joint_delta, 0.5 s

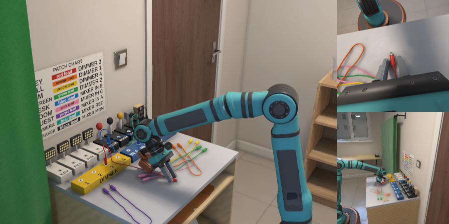R joints -39 8 108 7 98 10, 449 346 18, -51 -27 -82, -46 89 0, 25. Camera -710 1126 949, 76 -50 -41, -54 -84 2

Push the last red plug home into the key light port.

R498488497496493503475
